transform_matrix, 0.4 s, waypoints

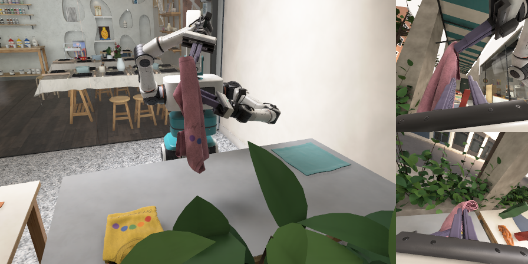R 557 -118 1345, 79 -38 -47, -31 -92 22, 4. L 534 -110 1235, 9 -89 45, -97 3 25, 35. Base. Camera 1498 -323 1478, -90 22 -38, 24 97 0
right matrix: 0.523 -0.310 0.794 0.557 0.029 -0.925 -0.380 -0.118 0.852 0.221 -0.474 1.345; gripper: 0.004
left matrix: 0.232 -0.969 0.087 0.534 0.453 0.029 -0.891 -0.110 0.861 0.246 0.446 1.235; gripper: 0.035
base: 0.000 0.000 0.000

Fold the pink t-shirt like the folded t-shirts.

right matrix: 0.522 -0.312 0.794 0.557 0.028 -0.924 -0.381 -0.118 0.853 0.221 -0.473 1.345; gripper: 0.000
